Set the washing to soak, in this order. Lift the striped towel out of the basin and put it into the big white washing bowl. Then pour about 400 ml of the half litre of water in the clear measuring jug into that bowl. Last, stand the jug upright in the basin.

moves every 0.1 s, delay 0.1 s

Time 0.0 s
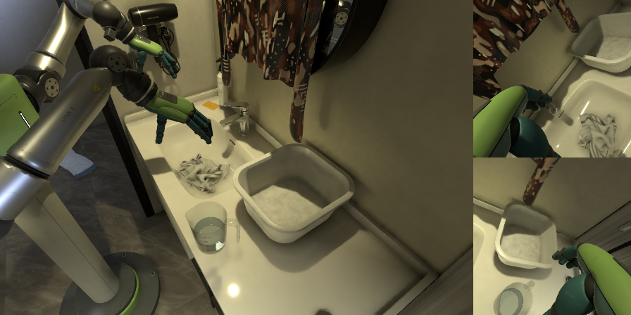C542 R464604379500600500599500516096t515488623i521606624m504606625r487607622l472604602e394589310 L428604466500600499401500483096t515512623i521394624m504394625r487393622l472396602e350564530

hold
R499500501501499500500
R496500506503497501500
R491499514506493503500e500501499
R485497523511489505500e499502498
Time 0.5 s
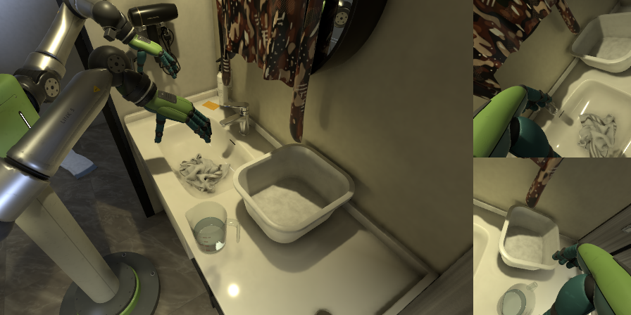C542 R462603382498600504598501522096t515488623i521606624m504606625r487607622l472604602e394589310 L428604466500600499401500483096t515512623i521394624m504394625r487393622l472396602e350564530

R478493529516485506500e499504496
R471488534520482507500e499506495
R465480537524481508500e499507495
R462472536526480508500e499508494
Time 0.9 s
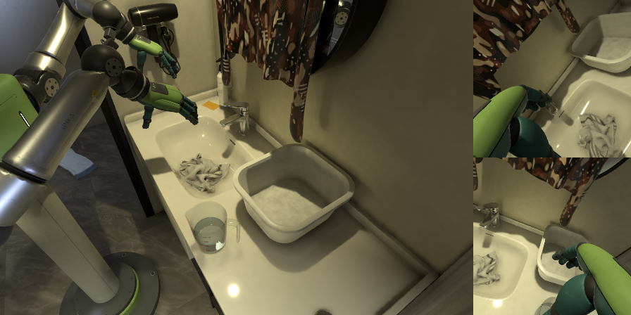C542 R449598397483594530589501546096t515488623i521606624m504606625r487607622l472604602e394591308 L428604466500600499401500483096t515512623i521394624m504394625r487393622l472396602e350564530

R458464532529480508500e498508494
R458459526529481509500e498509493
R460455519529483509500e498509494
R464454512527486508500e498509494
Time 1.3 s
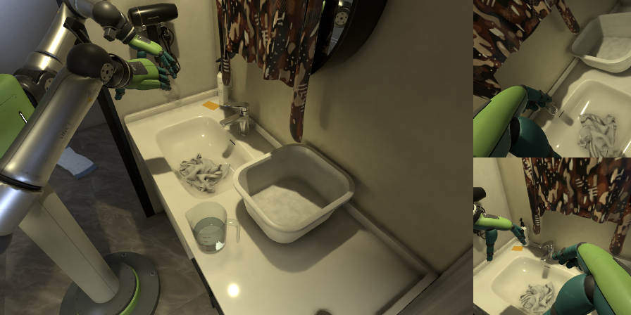C542 R428577411458568560572484568096t515488623i521606624m504606625r487607622l472604602e393595305 L428604466500600499401500483096t515512623i521394624m504394625r487393622l472396602e350564530

R469456505524488508500e498508494
R476462500521491507500e498507495
R483470498516493506500e499506496
R489480498511495504500e500504498
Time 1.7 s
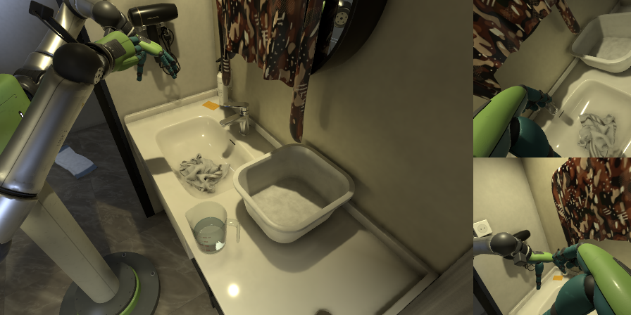C542 R418562412446547569566472570096t515488623i521606624m504606625r487607622l472604602e392597303 L428604466500600499401500483096t515512623i521394624m504394625r487393622l472396602e350564530

R494490499506498503500
hold
R500500500
hold
hold
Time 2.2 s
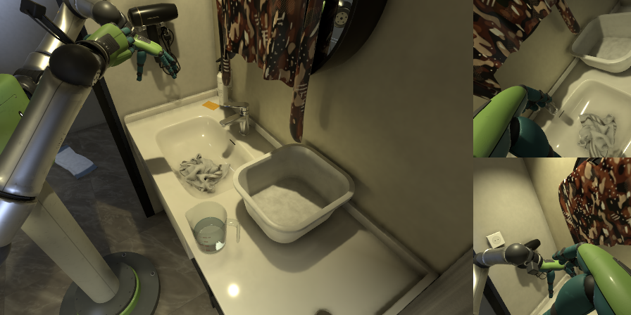C542 R417559412443542571565470570096t515488623i521606624m504606625r487607622l472604602e392598303 L428604466500600499401500483096t515512623i521394624m504394625r487393622l472396602e350564530

L502501503t500495501i500505501m500505500r500505500l500503502
L505503507501499499500t500490501i500510501m500511500r500511500l500508504
L508506514502497497500t500489501i500513501m500512500r500512500l500509505
L512509519502497496500t500488500i500511500m500512500r500512500l500508504
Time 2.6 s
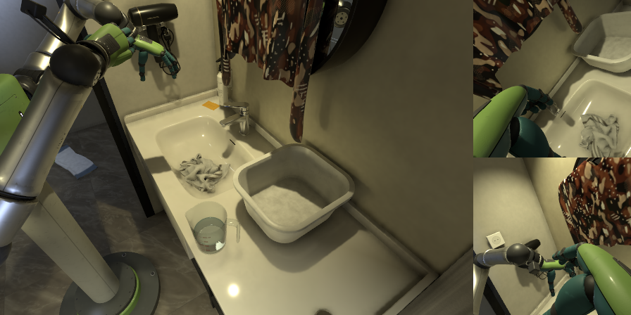C542 R417559412443542571565470570096t515488623i521606624m504606625r487607622l472604602e392598303 L430605469502600501402503481083t515502624i521405626m504404625r488404622l472403606e350566531

L516512526503496494500t500494501i500502500m500501500r500506500
L520514531504495493500t500482500i500508500m500504500r500504500l501504502
L521515534504494493500t500498500i500501500m500501500
L522515534504494493500t500488499i500507500m500505500
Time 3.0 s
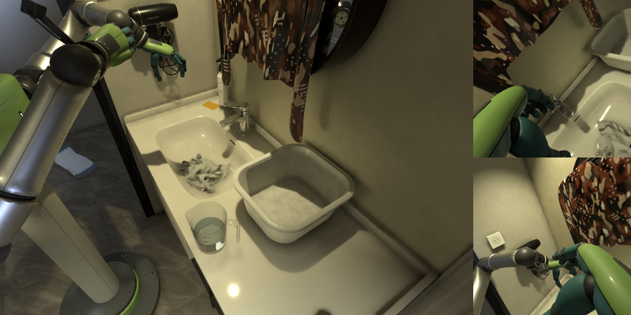C542 R417559412443542571565470570096t515488623i521606624m504606625r487607622l472604602e392598303 L440612484513599507405514474063t515489625i521413626m504410625r488411622l473411609e350575535

L522515534504494493500t500507500i500498500m500502500
L521515533505494493500t500506500
L520514533505495493500
L520514533504495493500
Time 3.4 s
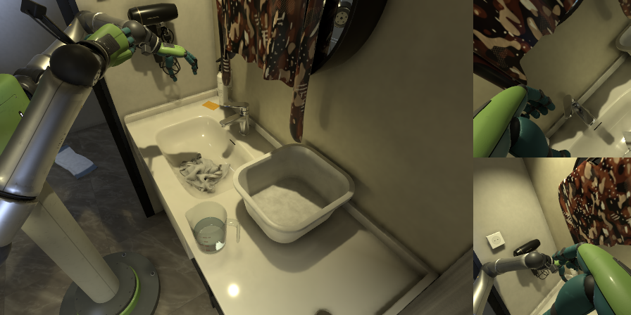C542 R417559412443542571565470570096t515488623i521606624m504606625r487607622l472604602e392598303 L449617497521597513408524468067t515494625i521412626m504412625r488411622l473411609e350584538

L518513528503495494500
L515511522503496495500
L510506514502497496500
L505504509501498498500
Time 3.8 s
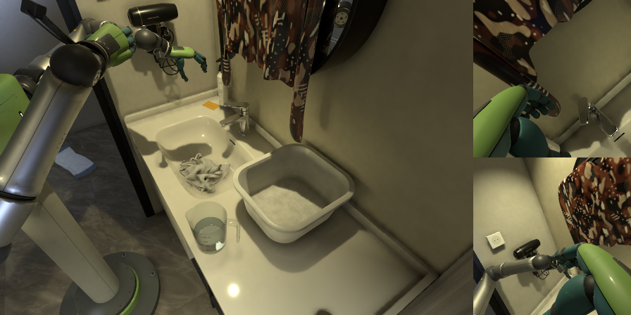C542 R417559412443542571565470570096t515488623i521606624m504606625r487607622l472604602e392598303 L456621508527594519413532463068t515494625i521412626m504412625r488411622l473411609e350589539

L502502504
L501500501501500499500
hold
L500500500
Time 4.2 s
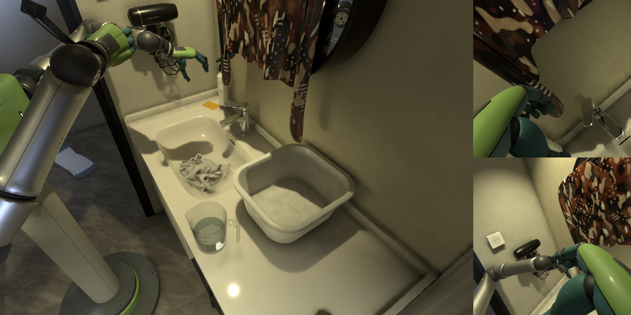C542 R417559412443542571565470570096t515488623i521606624m504606625r487607622l472604602e392598303 L456622509528594520413533463068t515494625i521412626m504412625r488411622l473411609e350590539

Rt501506501
Rt503514502
Rt504527503
Rt504534501
Rt503532499
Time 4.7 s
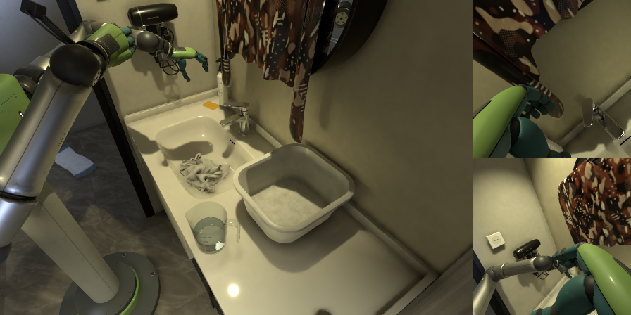C542 R417559412443542571565470570076t519515626i521606624m504606625r487607622l472604602e392598303 L456622509528594520413533463068t515494625i521412626m504412625r488411622l473411609e350590539

Rt503528496
Rt502520496
hold
hold
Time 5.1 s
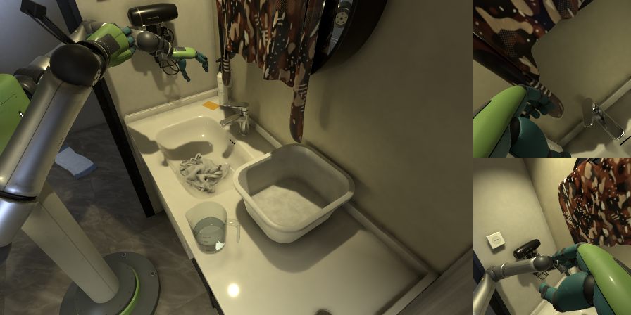C542 R417559412443542571565470570046t522545622i521606624m504606625r487607622l472604602e392598303 L456622509528594520413533463068t515494625i521412626m504412625r488411622l473411609e350590539

hold
R501504501498500499500t500501500
R503509502497500497500
R505516503495501496500
R508524505492502495500
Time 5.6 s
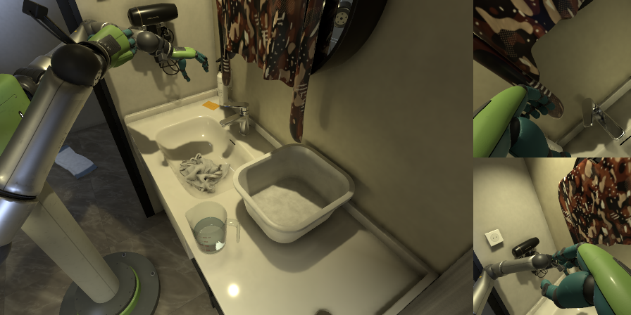C542 R418563412445547569564471571045t522546622i521606624m504606625r487607622l472604602e392598303 L456622509528594520413533463068t515494625i521412626m504412625r488411622l473411609e350590539

R510532507489503492500
R512538508487503490500
R513542509486503489500e500494501
R514544510486504489500e500492502
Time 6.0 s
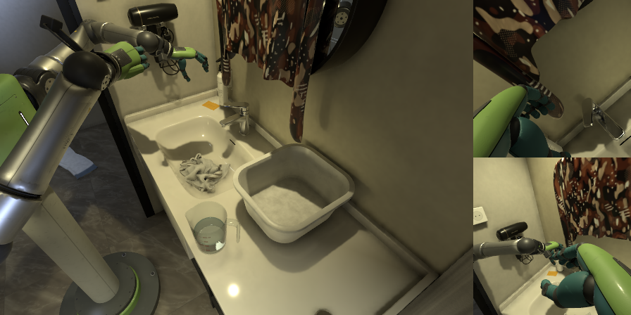C542 R423578415454563562564475573045t522546622i521606624m504606625r487607622l472604602e393596304 L456622509528594520413533463068t515494625i521412626m504412625r488411622l473411609e350590539

R514544510486504489500e501493504
R513543509486504489500
R513543509485504489500
R513543510485504489500
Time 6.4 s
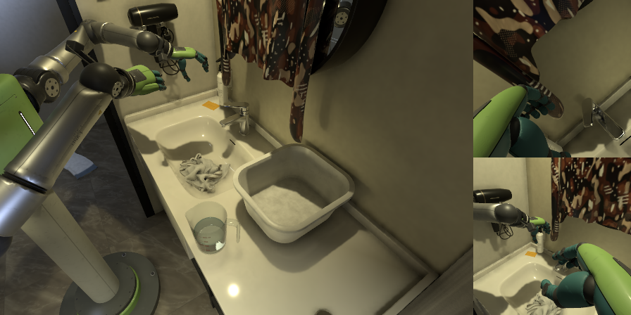C542 R429598418469582548564480574045t522546622i521606624m504606625r487607622l472604602e393594306 L456622509528594520413533463068t515494625i521412626m504412625r488411622l473411609e350590539

R513545511486503489500e504492512
R513545510486503489500
R513544509486504489500
R513544510487504490500
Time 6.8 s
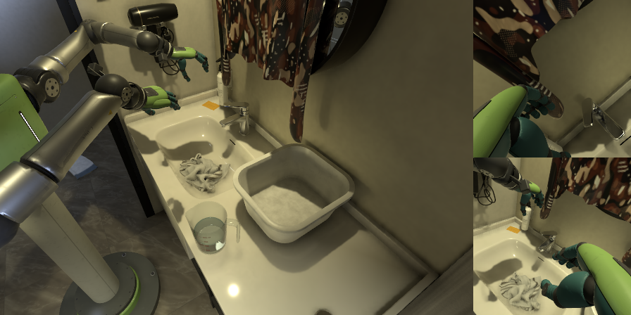C542 R437621422488595528566487574045t522546622i521606624m504606625r487607622l472604602e396591312 L456622509528594520413533463068t515494625i521412626m504412625r488411622l473411609e350590539

R512546511489503491500
R511549512490502492500e507504520
R509549512493502494500e507508520
R507551512495502495500e507516519
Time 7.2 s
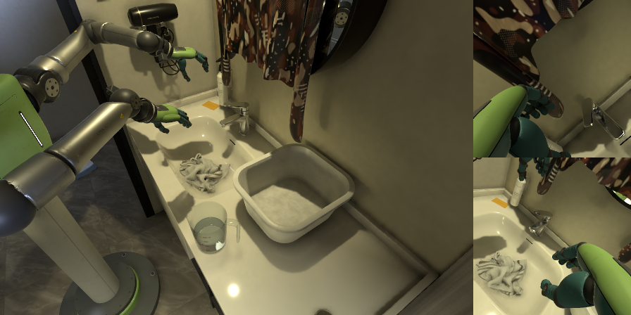C542 R442642427500599513567490574045t522546622i521606624m504606625r487607622l472604602e399593321 L456622509528594520413533463068t515494625i521412626m504412625r488411622l473411609e350590539

R506550512496501497500e507521518
R506550512497501498500e506523519
R507550512497501497500e505525520
R507551512497501497500e504527521
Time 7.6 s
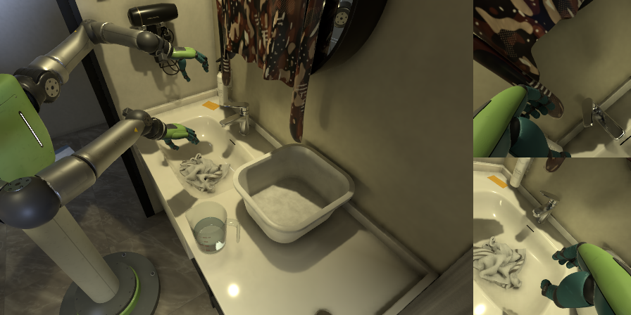C542 R445665432504600508567492573045t522546622i521606624m504606625r487607622l472604602e401603330 L456622509528594520413533463068t515494625i521412626m504412625r488411622l473411609e350590539

R506551513497501497500e502528522
R506552513497501497500e500532523
R506550512497501497500e497544520
R506548511498501498500e491555517
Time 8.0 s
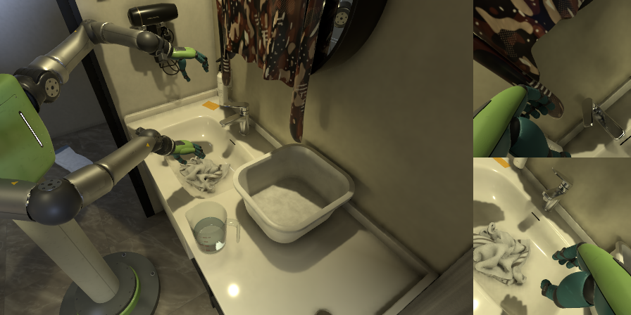C542 R447685437507600503568493573045t522546622i521606624m504606625r487607622l472604602e401619340 L456622509528594520413533463068t515494625i521412626m504412625r488411622l473411609e350590539

R506547510498501498500e486557517
R506545508e483553518
R506541507499500499500e482546518
R505537505e484533518
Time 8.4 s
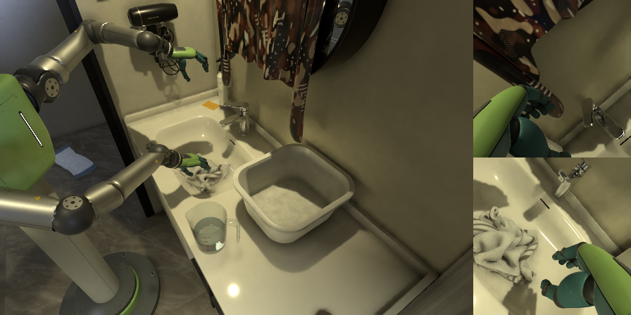C542 R450705441509600501568493573045t522546622i521606624m504606625r487607622l472604602e395641348 L456622509528594520413533463068t515494625i521412626m504412625r488411622l473411609e350590539

R504531504
R504523503
R503515502
R501510501
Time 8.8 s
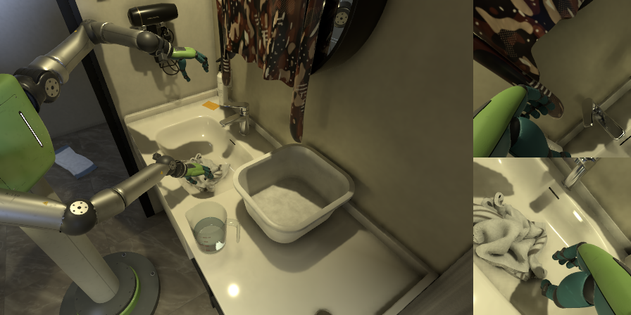C542 R452718443510600500568493573045t522546622i521606624m504606625r487607622l472604602e391647353 L456622509528594520413533463068t515494625i521412626m504412625r488411622l473411609e350590539

hold
hold
R500500500
hold
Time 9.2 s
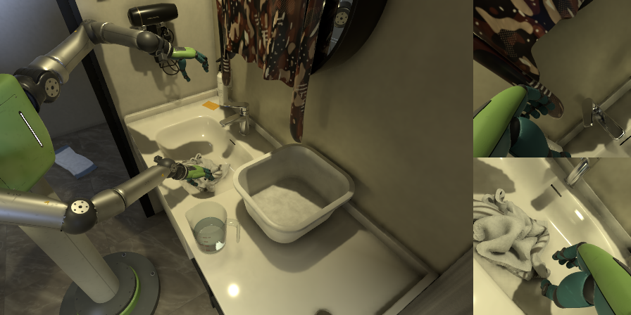C542 R452719443510600500568493573045t522546622i521606624m504606625r487607622l472604602e391648354 L456622509528594520413533463068t515494625i521412626m504412625r488411622l473411609e350590539

R500501500
R500504501
R501509501e495507506
R502516501e491513510
R502522502
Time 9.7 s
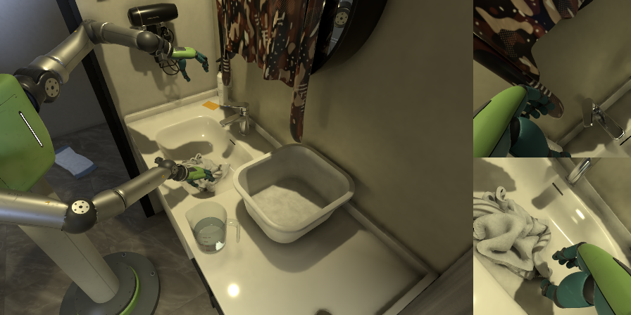C542 R453724443510600500568493573045t522546622i521606624m504606625r487607622l472604602e389651356 L456622509528594520413533463068t515494625i521412626m504412625r488411622l473411609e350590539

R502523502
R502521502
R501517500
R500511500
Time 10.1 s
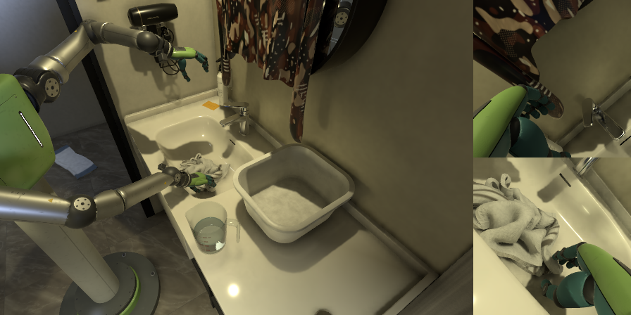C542 R453732444510600500568493573045t522546622i521606624m504606625r487607622l472604602e385654363 L456622509528594520413533463068t515494625i521412626m504412625r488411622l473411609e350590539

R500508500
R500505501
hold
hold
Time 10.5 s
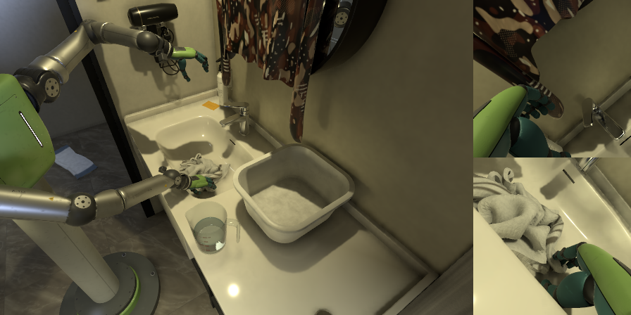C542 R453734444510599500568493573045t522546622i521606624m504606625r487607622l472604602e384655365 L456622509528594520413533463068t515494625i521412626m504412625r488411622l473411609e350590539

hold
Rm500486501r500491501l500491505
Ri501488503m500484501r499484503l497487506
Ri502484504m499486501r497484502l496486506
Ri503484503m499484499r497484501l497485505
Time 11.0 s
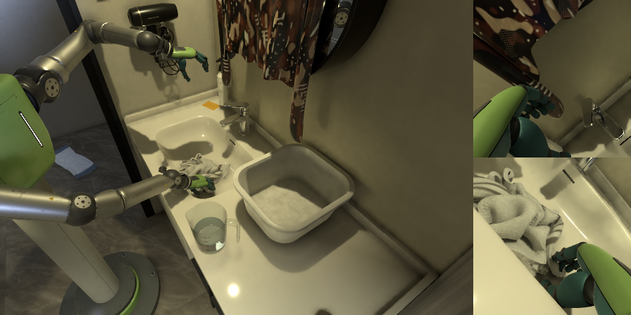C542 R453734444510599501568493573030t522546622i523594627m503590626r485590624l468590609e384655364 L456622509528594520413533463068t515494625i521412626m504412625r488411622l473411609e350590539

Ri503483502m500484498r499484500l498485503
Ri501483501m501485497r500484499l499485502
R500501499i499484500m501485496r501485498l500485501
Ri498484499m500486495r502485497l503486500
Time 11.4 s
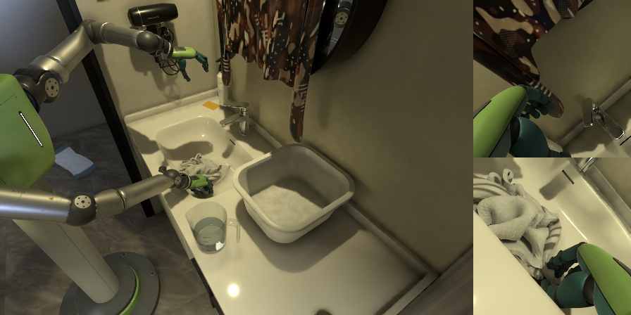C542 R453734445510599501568492573014t522546622i525579629m504571623r485571623l467572612e384655364 L456622509528594520413533463068t515494625i521412626m504412625r488411622l473411609e350590539

Ri498484498m500486494r502485496l504489499
Ri498484497m501487493r502486495l503493499
Ri498484497m501488493r502486494l502496499
Ri498484496m501488492r502487493l502496498
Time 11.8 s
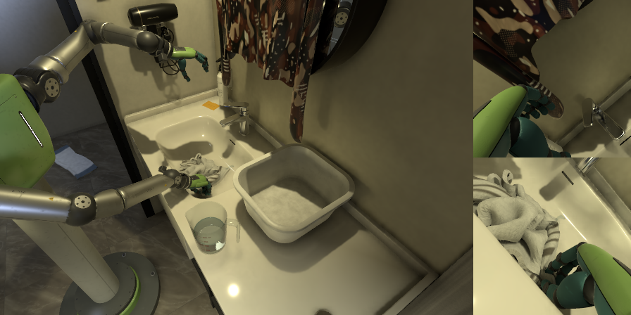C542 R453733445510599501568492573000t522546622i523566627m505554615r488552617l471560611e384655364 L456622509528594520413533463068t515494625i521412626m504412625r488411622l473411609e350590539

Ri499485496m500489492r502488492
Ri499485495m500490491r501490492
Ri498485495m499491490r501493493
Ri498485495m501491490r500496494
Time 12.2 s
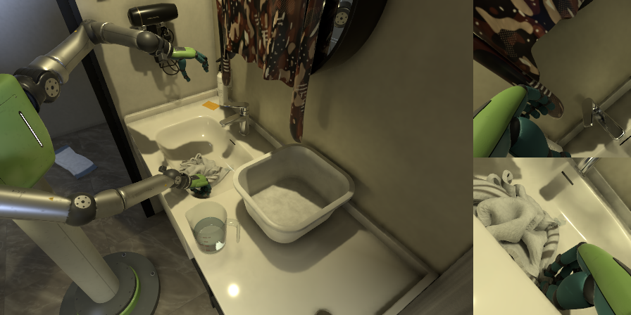C542 R453733445510599501568492573000t522543623i522560626m505539601r490538606l472557609e384655364 L456622509528594520413533463068t515494625i521412626m504412625r488411622l473411609e350590539

Ri498485495m501494491r501497495
R499502498i499485494
R499500498m500499497
R499497497i498485494
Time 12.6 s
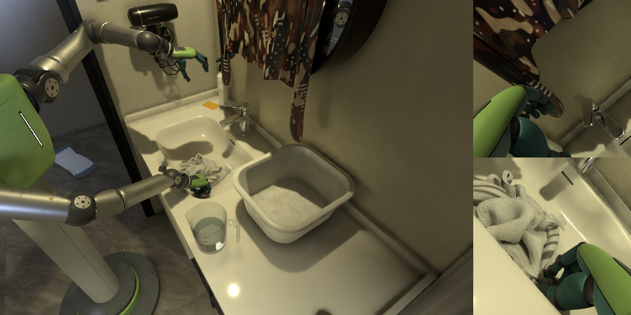C542 R453733445510599501568492573000t522542623i523559626m506534595r491536602l472557609e385654364 L456622509528594520413533463068t515494625i521412626m504412625r488411622l473411609e350590539

R499492498
R499484498i498485494
R499476499
R499469498
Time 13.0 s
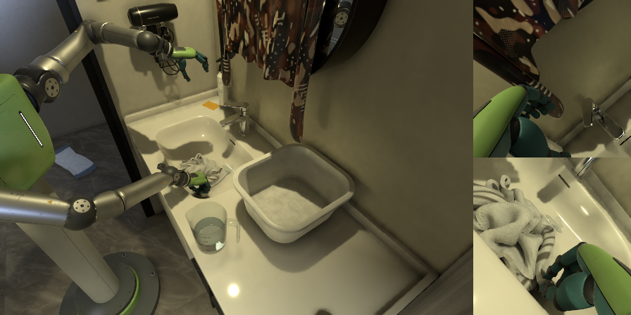C542 R453725444510599500568493573000t522540624i523557625m506534594r491535602l472557609e387653359 L456622509528594519413533463068t515494625i521412626m504412625r488411622l473411609e350590539

R499462498500501499500e512487480
R501459497502501498500e512485479
R504457497504501498500
R505459496504501498500
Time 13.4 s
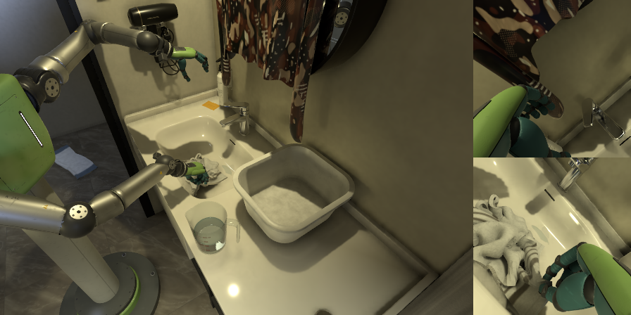C542 R453709443513599503569489572000t522540624i523556625m506534594r491535602l472557609e391648349 L456622509528594519413533463068t515494625i521412626m504412625r488411622l473411609e350590539

R505463496504501497500
R504472497504501498500
R503482498503501499500
R502491500
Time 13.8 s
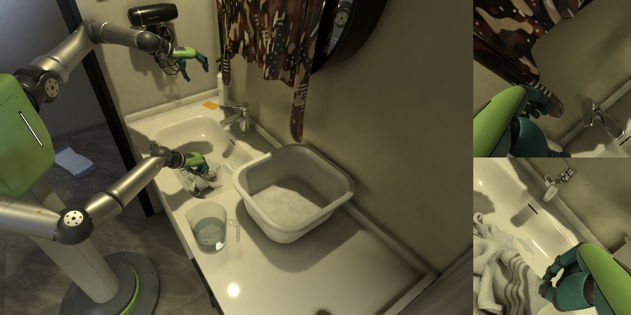C542 R455696441516598509570483569000t521540624i523556625m506534594r491535602l472557609e393645344 L456622509528594519413533463068t515494625i521412626m504412625r488411622l473411609e350590539

R501497500
hold
hold
hold
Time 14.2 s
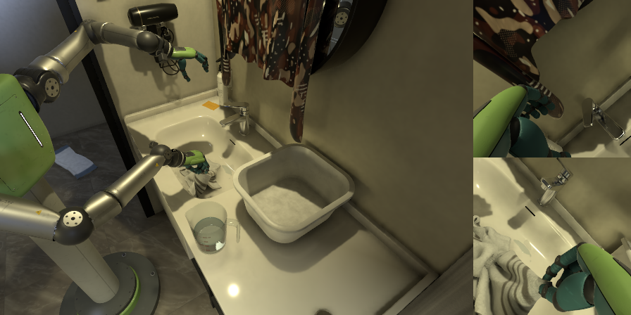C542 R455696441516598508570483570000t521539624i523556625m506534594r491535602l472557609e393644344 L456622509528594520413533463068t515494625i521412626m504412625r488411622l473411609e350590539

hold
hold
hold
hold
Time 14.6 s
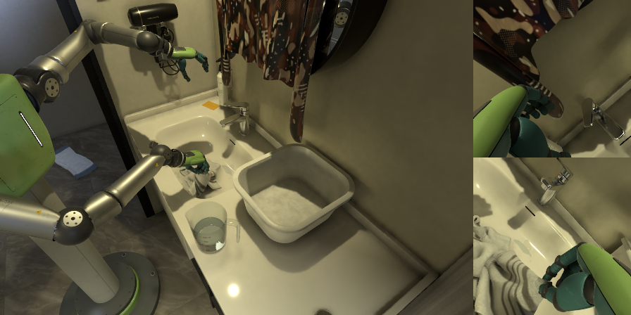C542 R455696441516598508570483570000t521539624i523556625m506534594r491535602l472557609e393644344 L456622509528594520413533463068t515494625i521412626m504412625r488411622l473411609e350590539

hold
R500495500501500499500
R501489500501501498500
R502480499503501497500e505489493
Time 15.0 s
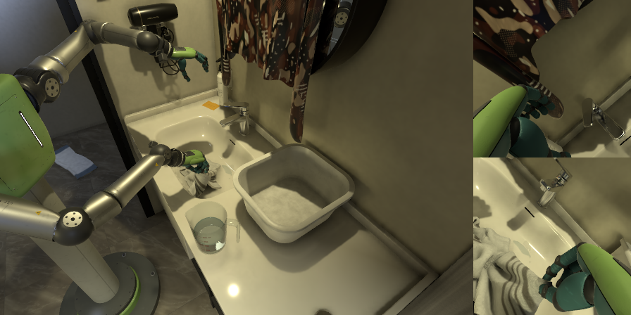C542 R456693441517598509570481569000t521539624i523556625m506534594r491535602l472557609e393644343 L456622509528594520413533463068t515494625i521412626m504412625r488411622l473411609e350590539

R503471500504501497500e509480489
R504462499505501496500e508480488
R505453499507502494500e506485487
R506450499508502494500e504488489
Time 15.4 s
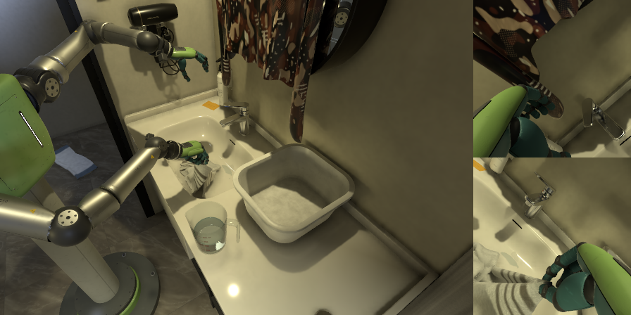C542 R458678441524596517570471566000t521539624i523556625m506534594r491535602l472557609e397637338 L456622509528594519413533463068t515494625i521412626m504412625r488411622l473411609e350590539

R506448500508502494500e504488491
R506448499507502494500e504487492
R506449498507502493500e504487493
R506451498507502493500e503487494
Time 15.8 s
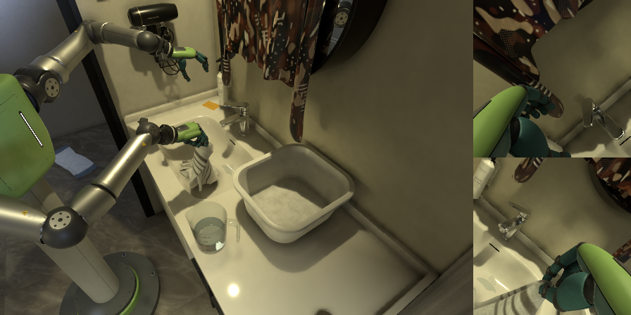C542 R461655441534590526568457559000t521539624i523555625m506534594r491535602l472557609e398631334 L456622509528594519413533463068t515494625i521412626m504412625r488411622l473411609e350590539

R506449498506502493500e504486496
R506449497506502494500e504485497
R506450496506502494500e503484497
R507450496505502493500e503484498
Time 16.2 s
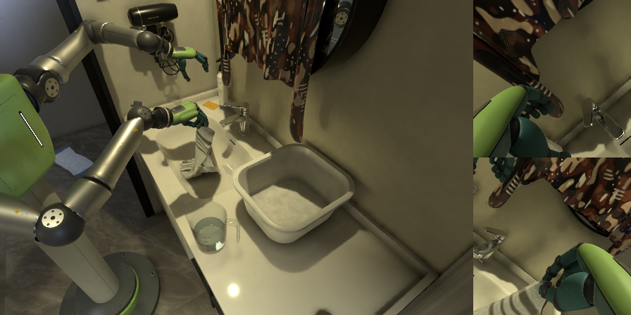C542 R464630440544583534565444552000t521539624i523555625m506534594r491535602l472557609e400624332 L456622509528594520413533463068t515494625i521412626m504412625r488411622l473411609e350590539

R507450496505502493500e503484499
R506450496506502493500e503483500
R506450496506502493500e503483501
R506450496506503494500e503483502
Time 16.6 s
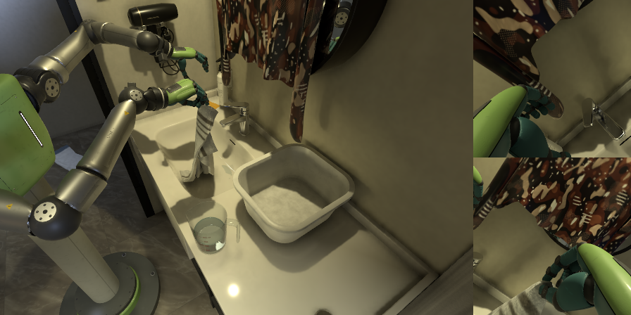C542 R467610439553576538561435546000t521539624i523555625m506534594r491535602l472557609e401617332 L456622509528594520413533463068t515494625i521412626m504412625r488411622l473411609e350590539

R507450496506503494500e502482503
R508451496505502493500e502482503
R508451495505502493500e502481503
R509452493505502494500e501480503
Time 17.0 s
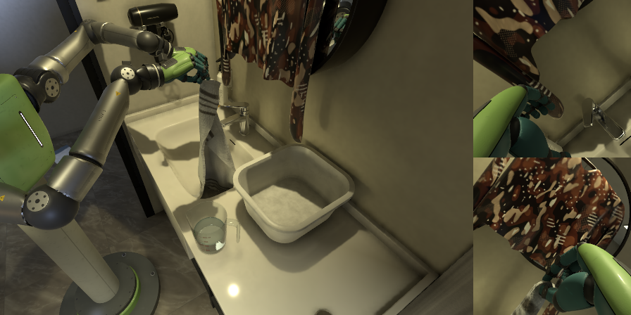C542 R471588437561568541556426539000t520538625i523555625m506534594r491535602l472557609e402609334 L456622509528594520413533463068t515494625i521412626m504412625r488411622l473411609e350590539

R510452492504503494500e501480503
R511453491504503493500e500480504
R511454491504503493500e500480504
R511454491504503494500e499479506
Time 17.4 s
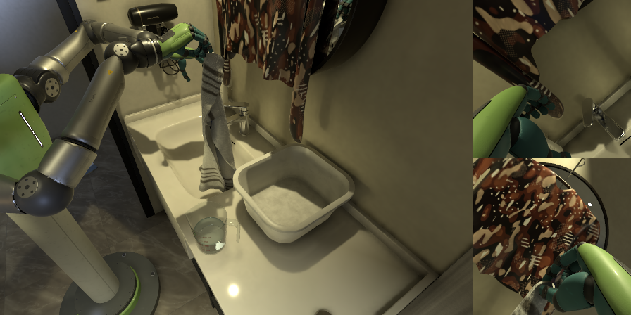C542 R476568434569559543550419532000t520538625i523554625m506534594r491535602l472557609e402600335 L456622509528594520413533463068t515494625i521412626m504412625r488411622l473411609e350590539

R510456492504502494500e499480507
R508463494503502495500e498480504
R507469494503502496500e496475500
R505479496502501497500i498489495e497482499
